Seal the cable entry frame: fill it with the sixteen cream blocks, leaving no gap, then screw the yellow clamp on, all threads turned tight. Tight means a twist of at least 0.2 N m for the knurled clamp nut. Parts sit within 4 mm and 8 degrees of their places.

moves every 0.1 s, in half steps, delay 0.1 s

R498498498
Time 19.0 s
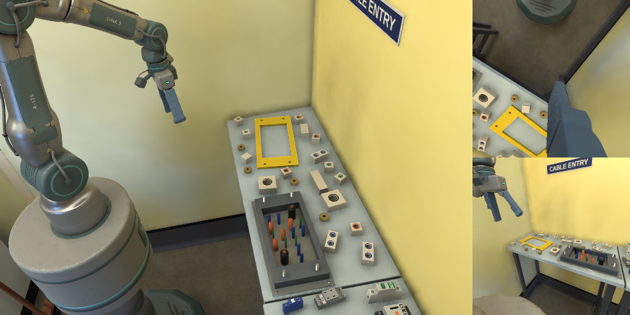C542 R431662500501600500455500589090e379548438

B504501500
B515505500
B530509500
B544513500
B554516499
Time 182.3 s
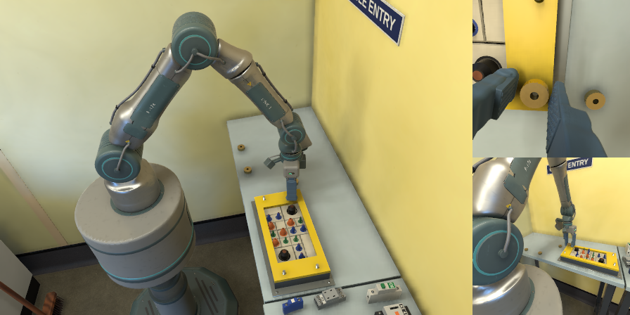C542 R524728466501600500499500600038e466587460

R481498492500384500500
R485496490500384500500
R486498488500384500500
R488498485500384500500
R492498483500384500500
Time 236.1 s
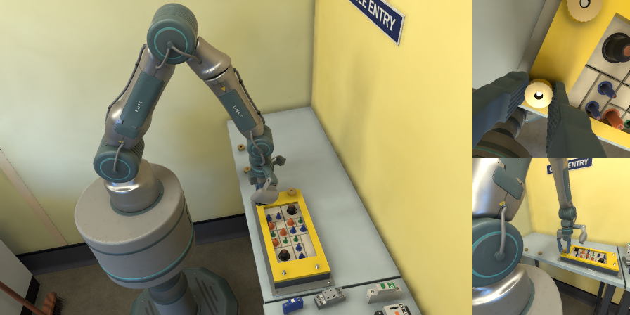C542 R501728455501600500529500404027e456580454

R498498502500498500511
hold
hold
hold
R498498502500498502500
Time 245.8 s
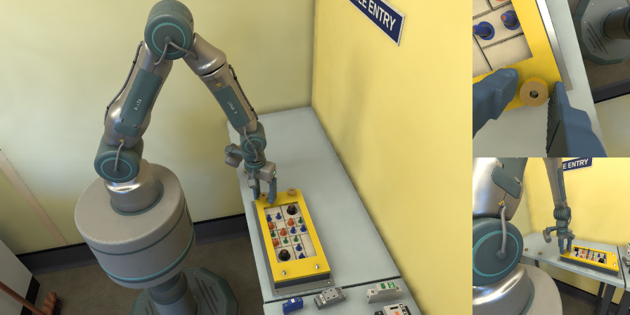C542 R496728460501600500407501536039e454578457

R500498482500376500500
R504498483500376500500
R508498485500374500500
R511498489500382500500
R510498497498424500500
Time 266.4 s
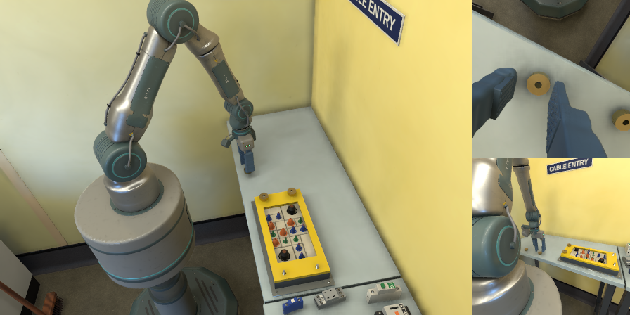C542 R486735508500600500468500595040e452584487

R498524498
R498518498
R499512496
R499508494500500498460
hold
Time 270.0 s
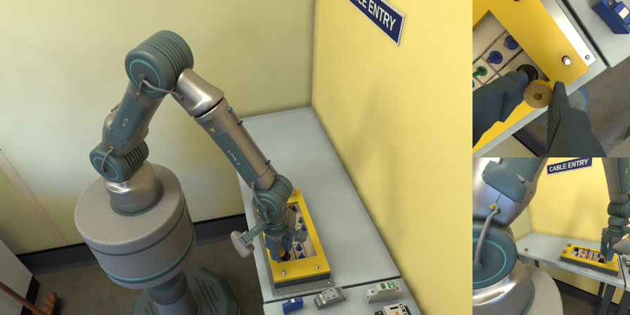C542 R507721392500600500430500429028e454584421

R504512467
R500504488
hold
hold
hold
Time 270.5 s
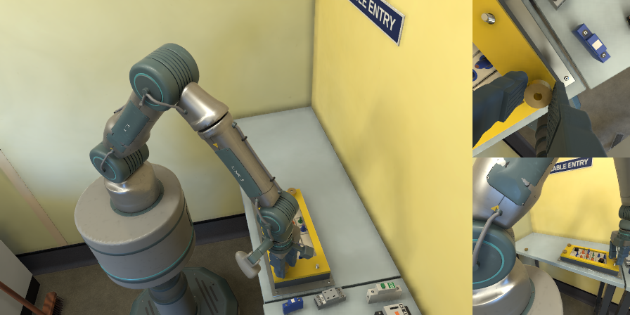C542 R508723386501600499431500427028e455586419

R498498502
hold
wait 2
R498500500
R498504500
R498508500
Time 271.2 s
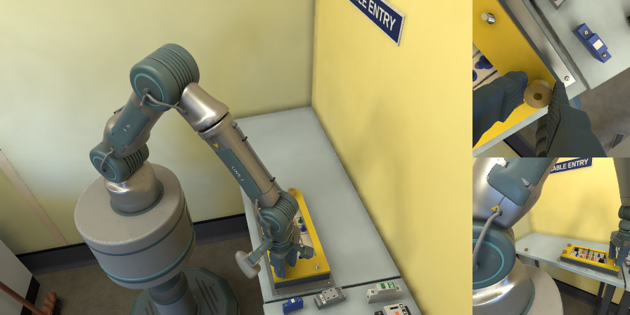C542 R508724386501600500431500427028e456587418

R498508500
R498506500
R498506500
R498508502
R498508502
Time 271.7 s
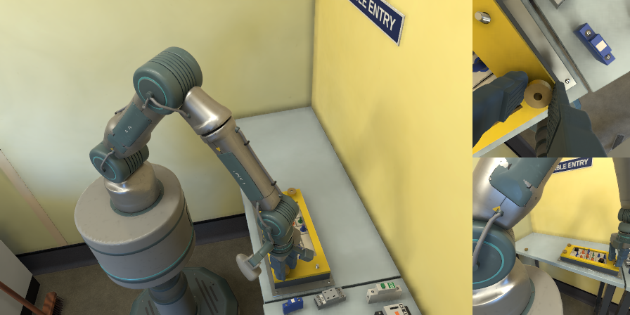C542 R508727386501600499431500427028e457588418

hold
hold
R497502504500526500500
R495502507500554500500
R493502511500586500500
R494502513500610500500
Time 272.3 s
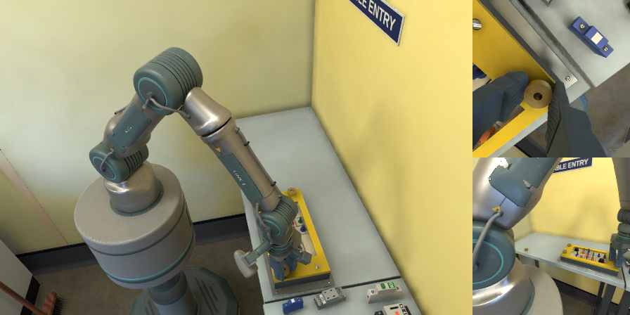C542 R507727387500600499416500446028e457588418

R496502515500624500500
R498502516500626500500
R502502516500626500500
R506502513500626500500
R508502513500628498500
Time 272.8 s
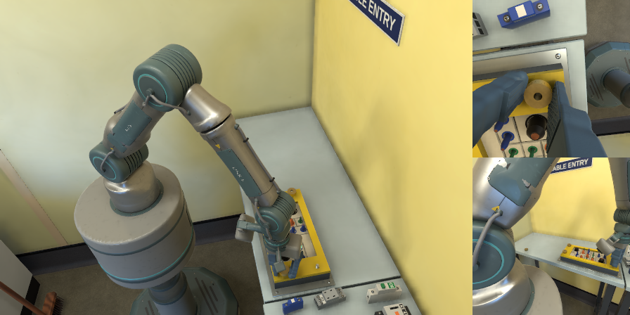C542 R507727390500600499413500550028e457587420

R509502511500628498500
R511502507502626498500
R513502504500626498500
R512502500500626498500
R512502498500626498500
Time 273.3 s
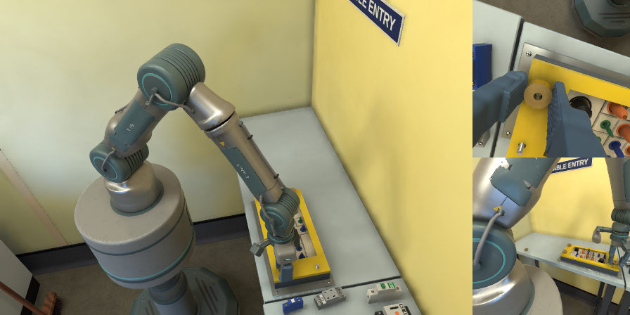C542 R510727392500600500507500600028e459588421

R511502495500626498500
R509502491500628498500
R507502489500628498500
R504502487500626500500
R500502486498626500500
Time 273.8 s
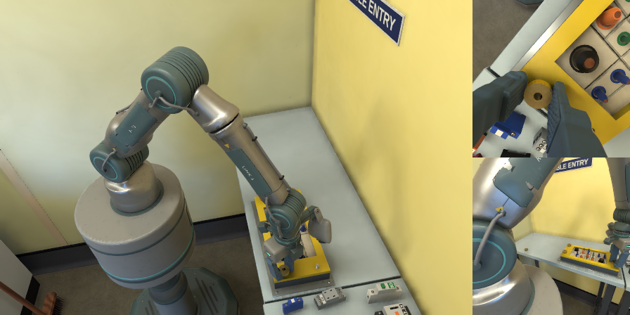C542 R513727391500600500593499538028e460590419

R498502486498626500500
R494502487498626500500
R492502487498626500500
R489502489500628500500
R487502492500628500500
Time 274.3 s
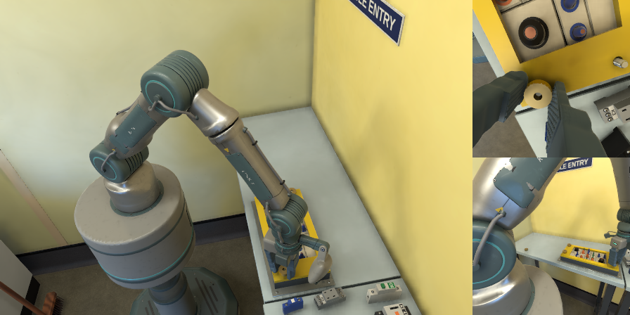C542 R513727387501600500575499434028e459590418

R485502496500626502500
R484502498500622502500
R486502500500602502500
R490502501500576502500
R494502503500542500500
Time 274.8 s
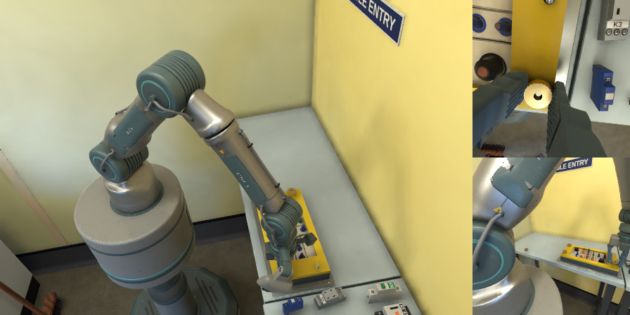C542 R510727385501600499485500401028e458589417

hold
R498502502500504500500
hold
hold
R498502502500500500510
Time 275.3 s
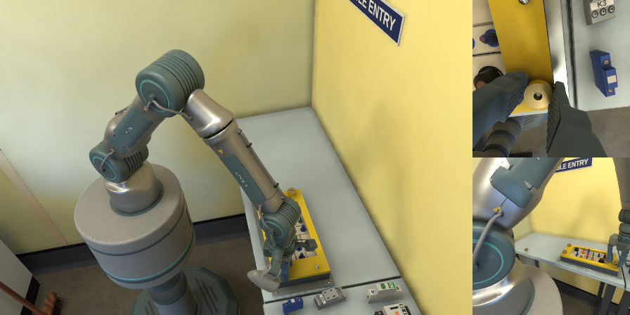C542 R509727385501600499473500404028e458589417

hold
hold
hold
R496500502500498500500
R498498498500484500500
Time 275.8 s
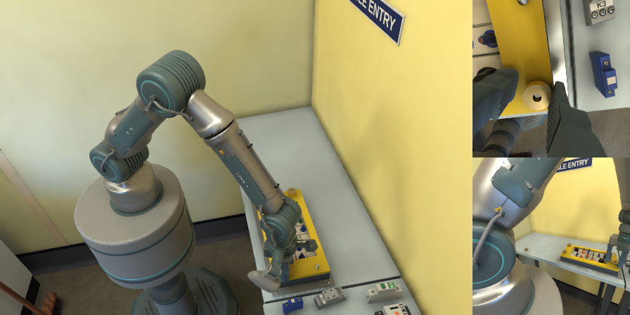C542 R510727385501600499473499404038e458589417

R498498496500464500500
R503498496500430500500
R510498499500402500500
R515496504500386500500
R515496508500384500500
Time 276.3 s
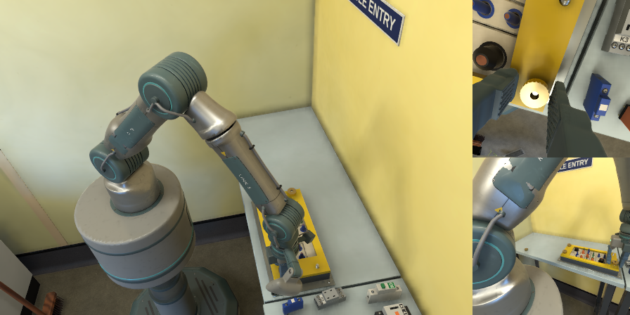C542 R512728385501600500537499407038e459590417

R512498513500384500500
R510498515500384500500
R506496515500384500500
R504496516500384498500
R498498518502384498500
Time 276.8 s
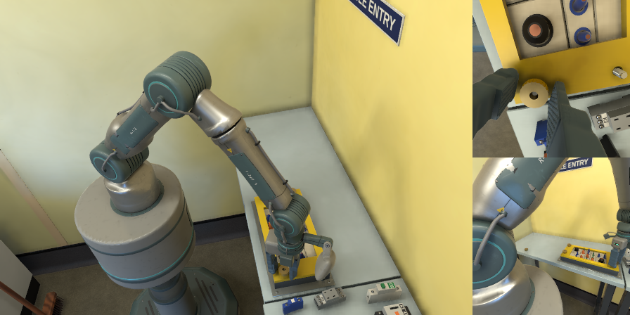C542 R515727388500600499599500485038e461591419

R496498519500384500500
R492498519500384500500
R490496517500384500500
R486496514502384500500
R483496510500384500500
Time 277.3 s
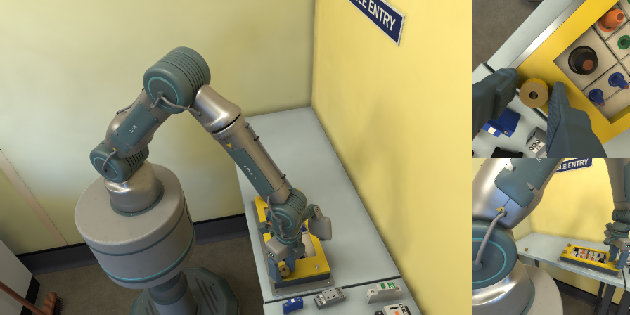C542 R513727392501600499564500577038e460589421

R479498509500384500500
R481498506500384500500
R480498501500384500500
R479498497500384500500
R481496494500384500500
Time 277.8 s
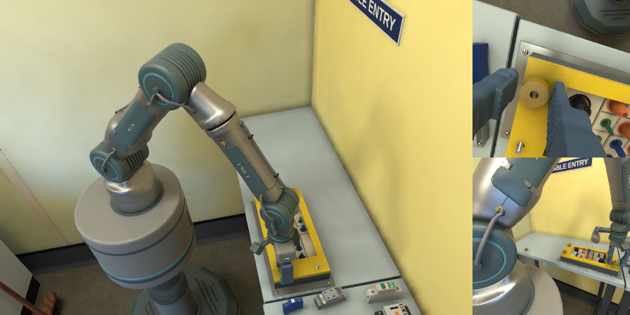C542 R509728393501600499466501594038e458587421

R483496492500384500500
R484496488500384500500
R488498485500384500500
R492498483500384500500
R496498484498392500500
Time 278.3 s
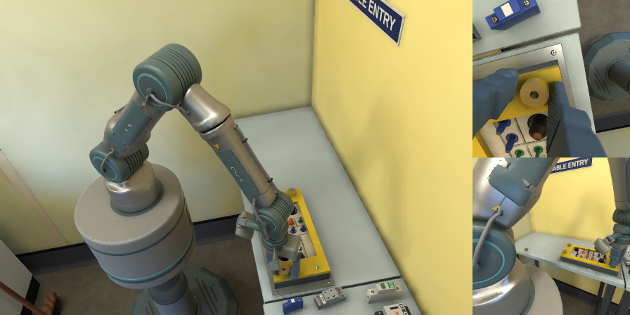C542 R506728390501600500402501520038e456587419

R501498490498430500500
R506498499498472500462
hold
hold
hold
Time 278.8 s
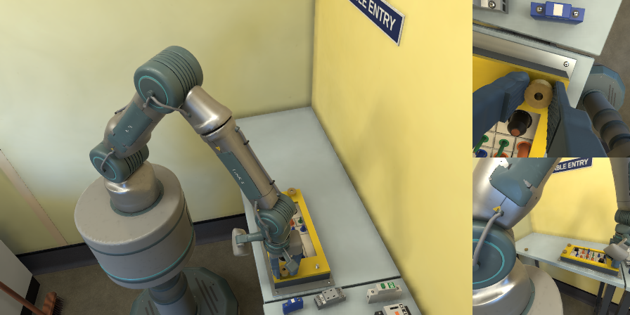C542 R507728389501600499401501488027e457588418

R498498500500504500500
R499498504500524500500
R499498506500550500500
R499498510500582500500
R502498512500604498500
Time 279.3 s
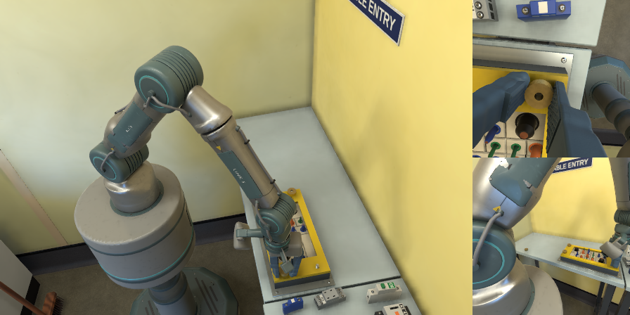C542 R507728390500600499402500521026e457588419

R503498512500616498500
R507498511500620500500
R509498509500620498500
R511498507500620498500
R511498505500620498500
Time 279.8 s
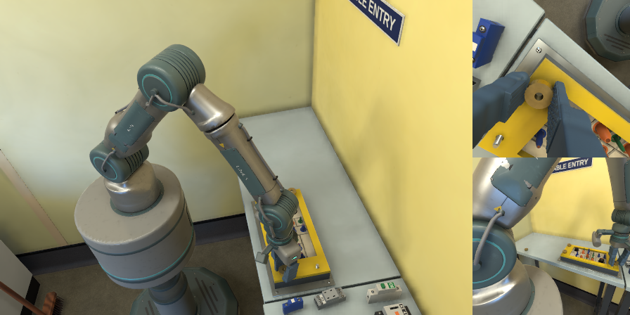C542 R509728392500600500470500595026e458588420

R512498500500620498500
R512498498500618500500
R509498495500618500500
R509498493500620500500
R507498491498620500500
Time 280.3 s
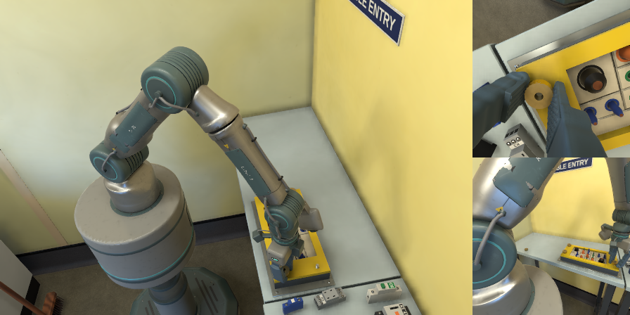C542 R512728391500600500569500573026e460589420

R505498489498620500500
R502498488500620500500
R498498488500620500500
R497498488498618500500
R495498489500618500500
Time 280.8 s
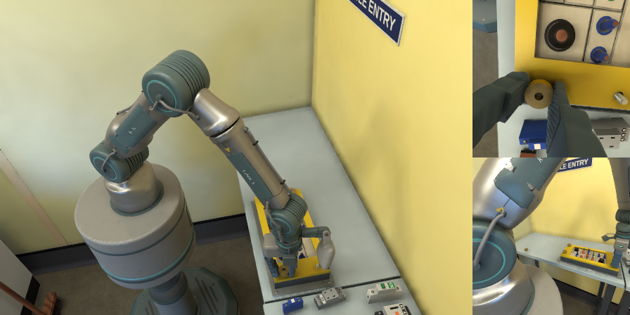C542 R513728388501600500599499485026e460590419

R491498489500620500500
R489498491500620502500
R487498494500620502500
R485498496500620500500
R486498498500616500500
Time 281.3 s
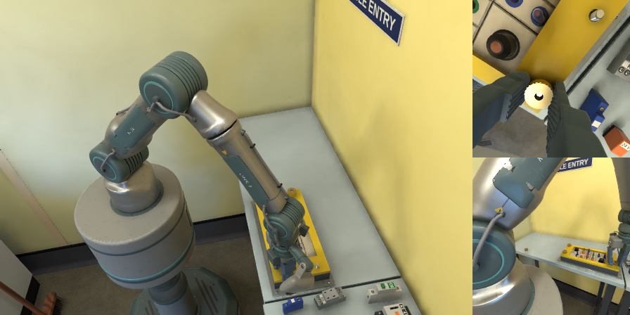C542 R511728386501600499526499403026e459590417

R488498502500596502500
R490498501500570500500
R494498503500540500500
hold
hold
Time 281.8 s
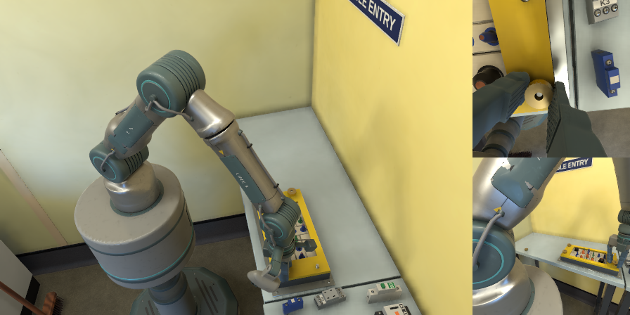C542 R509728386501600499472499404026e458589417

hold
R498498500500500500512
hold
hold
R498498502
R498496500500490500500
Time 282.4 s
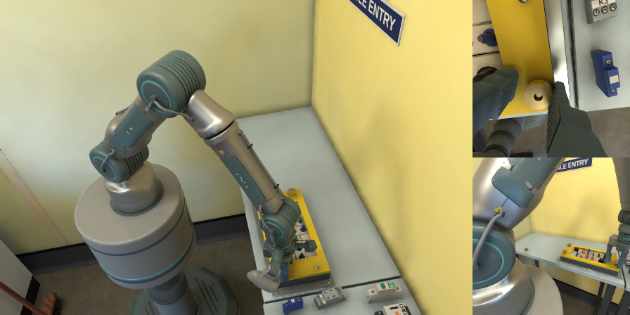C542 R509728386501600499472499404038e458589417

R499496494500474500500
R503496492500444500500
R509498495500410500500
R514498502500384500500
R517498508500376500500
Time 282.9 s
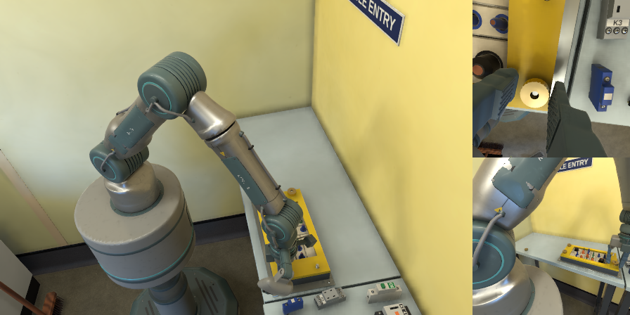C542 R511728384500600499520499402038e459591417

R514496512500374500500
R512496515500374500500
R508496517500374498500
R503498520502376498500
R499498520502376500500
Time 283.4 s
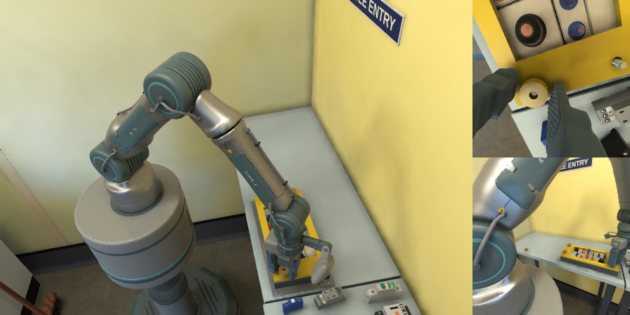C542 R514728387500600499593499464038e461591418

R495498521500374500500
R490498519500374500500
R486496516500376500500
R483496512500376500500
R481496510500374500500
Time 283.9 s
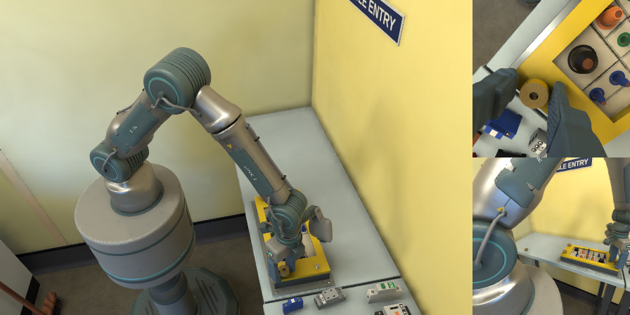C542 R513728392500600499566500576038e460589421

R479496509502374500500
R480496503502374500500
R478498499500376500500
R479498495500376500500
R481498490500374500500
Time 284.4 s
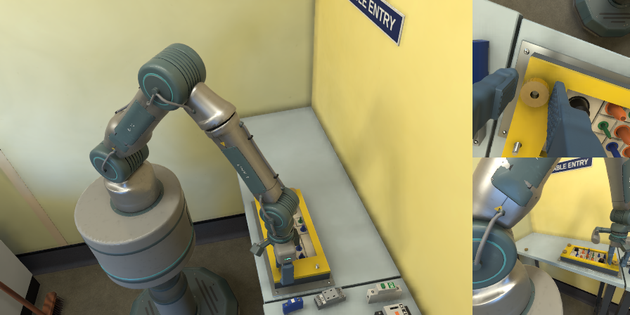C542 R508728393501600499461501592038e458587421

R484498486500374500500
R488498485500374500500
R492496483500374500500
R495496480498374500500
R500498482498376500500
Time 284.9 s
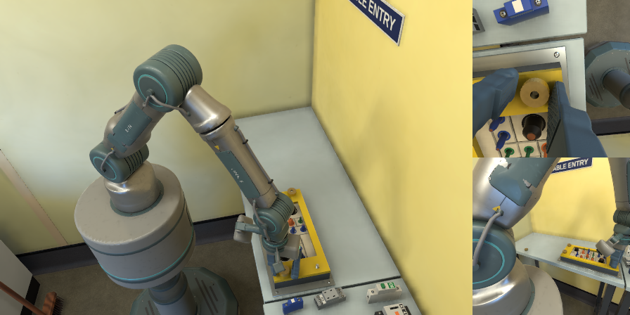C542 R506728389501600500400501505038e456587418

R503498490500402500500
R506498497500448500500
R506498501500486500462
hold
R498498502
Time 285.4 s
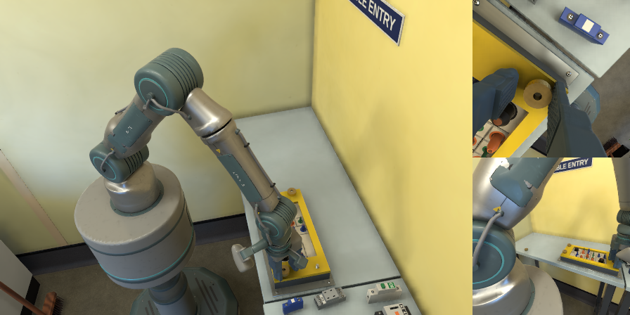C542 R507728387500600500413500451037e457588417

hold
hold
hold
R498498502500512498500
R497498504500534498500
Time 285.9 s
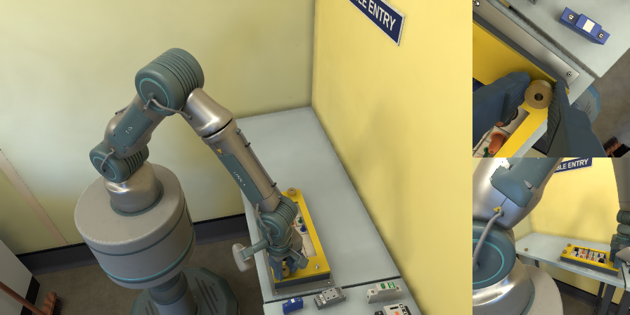C542 R507728387500600500412500452026e457589418

R495498509500564498500
R496498513500594498500
R498498514500612500500
R502498514500618500500
R504498514500618500500
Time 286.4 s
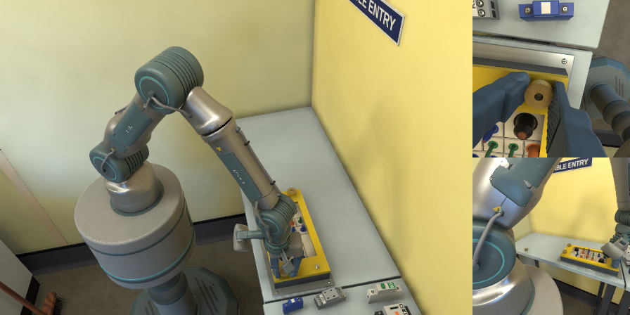C542 R507728390500600500403500523026e457588419

R506498513498618500500
R509498511498618500500
R511498509500618500500
R511498505500620498500
R512498502500620498500
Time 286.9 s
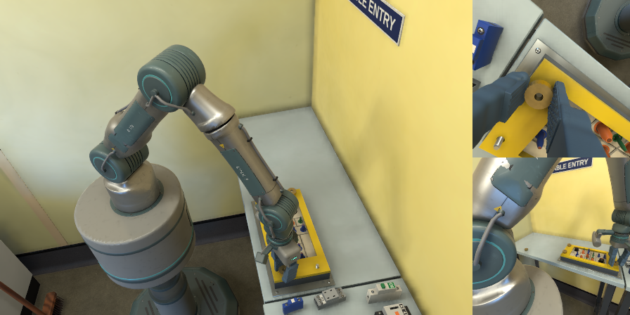C542 R509728392500600500462500592026e458588420

R512498498500618500500
R512498497500618500500
R511498495498618500500
R509498491498618500500
R507498489500620500500
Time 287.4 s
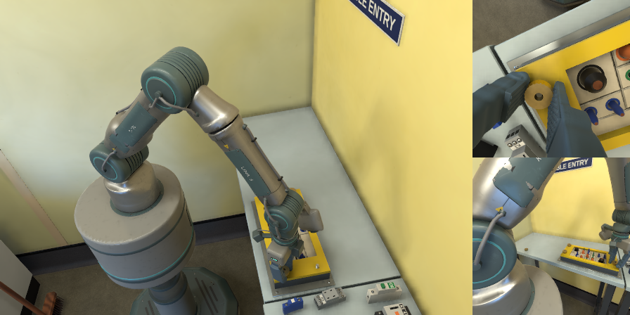C542 R512728391501600500570500572026e460590420

R504498487500620500500
R500498488498618500500
R498498486500618500500
R494498487500618500500
R493498489500620502500
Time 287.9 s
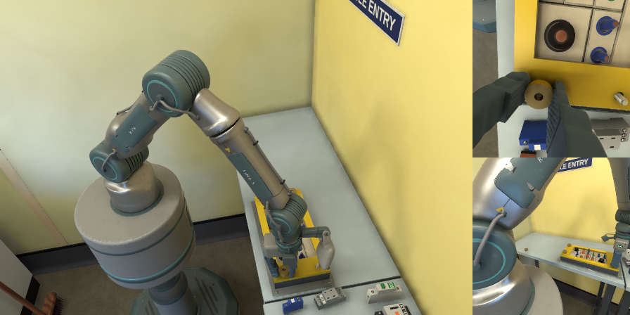C542 R513728388501600500597499474026e460590418

R491498489500620502500
R487498492500618502500
R485498494500618502500
R486498498500618502500
R486498500500606500500
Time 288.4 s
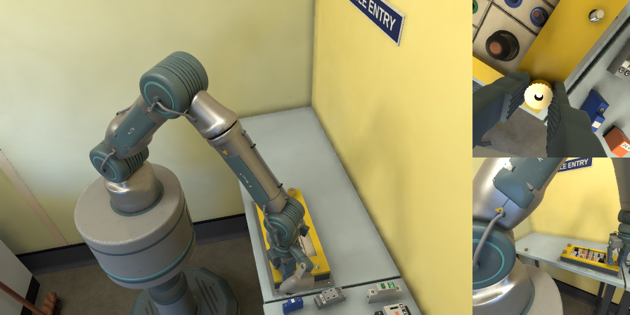C542 R511728386501600499525499403026e459590417

R488498502500584500500
R492498503502554500500
R494498503502526500500
hold
hold
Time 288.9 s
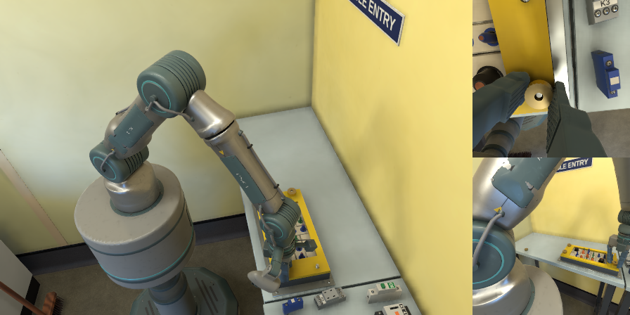C542 R509728386501600499472499404026e458589417

R498498500500500500512
hold
hold
hold
R498498500502496500500
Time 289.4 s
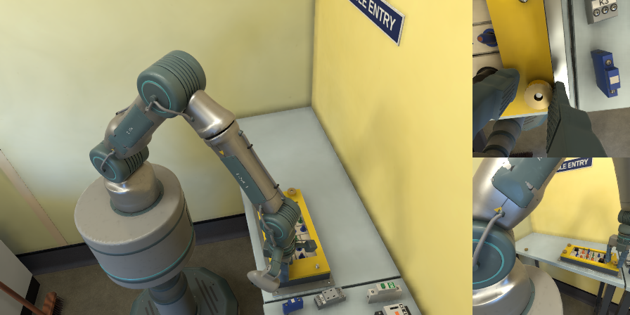C542 R509728386501600499472499404038e458590417

R498496496500482500500
R501496492500462500500
R507496495500428500500
R512498500500396500500
R515498506500378500500
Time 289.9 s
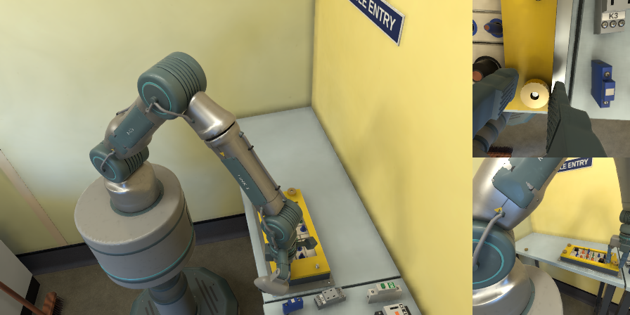C542 R511728384500600500509500400038e459590416

R515498510500374500500
R514498512500374498500
R510496515500374498500
R504496518500376498500
R501496520500376500500
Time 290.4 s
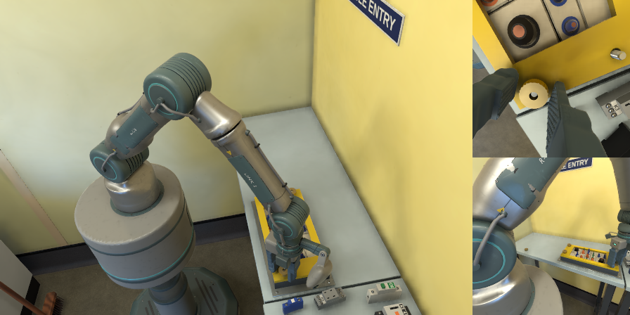C542 R514728387500600500593499464038e461591418

R497498521500374500500
R495498521500374500500
R488498518500374500500
R484496516500376500500
R481496512502376500500
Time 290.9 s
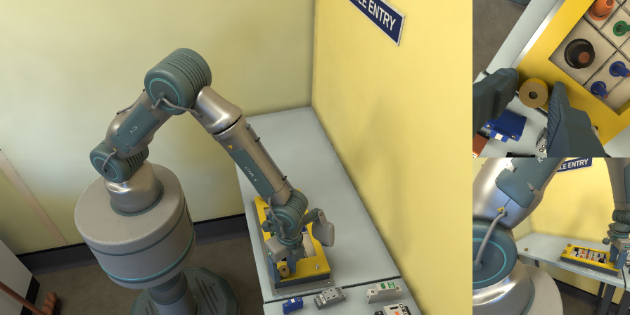C542 R513728392500600499573500568038e460589421

R481496508502374500500
R480498503500374500500
R478498501500374500500
R477498497500376500500
R479496493500376500500
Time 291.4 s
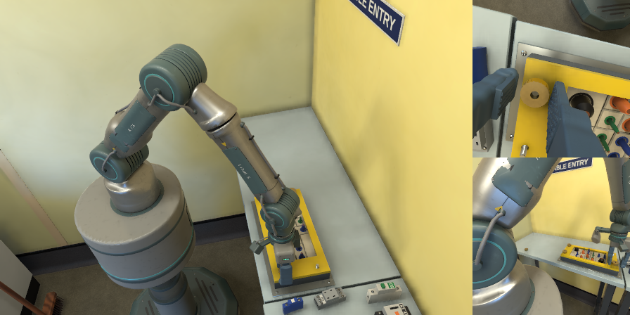C542 R509728393501600500471501596038e458588421

R482496488500374500500
R486496486500374500500
R490498483500374500500
R494498483498374500500
R498498482498374500500
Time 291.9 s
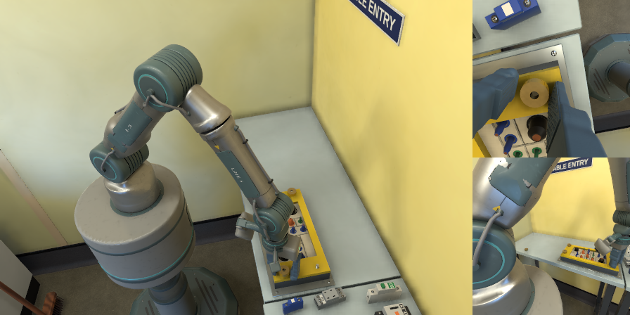C542 R506728390501600500401501516038e457588418

R502498484498384500500
R505498491500424500500
R506498501500470500462
hold
hold
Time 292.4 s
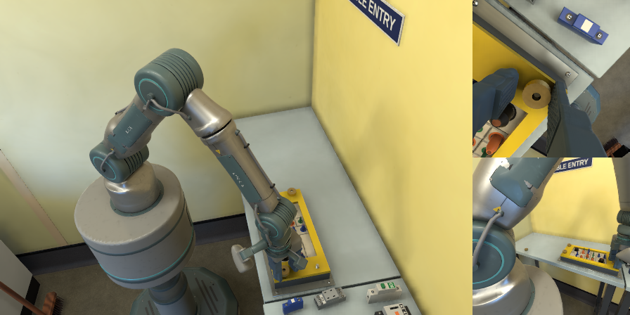C542 R507728387501600500413500451038e457589418

hold
hold
hold
R498498502500504500500
R497498504500528500500
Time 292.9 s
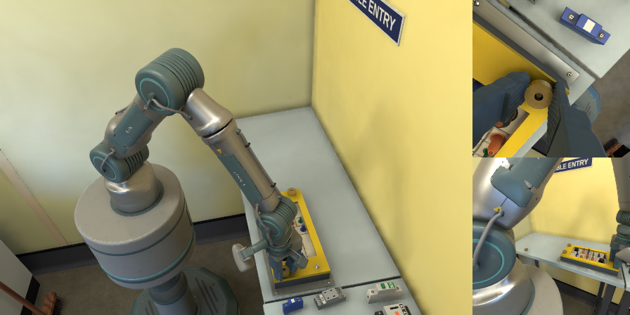C542 R507728387500600500413500452026e457588418

R495498507500556500500
R495498511500588500500
R498498514500610500500
R500498516500622500500
R504498516500624500500
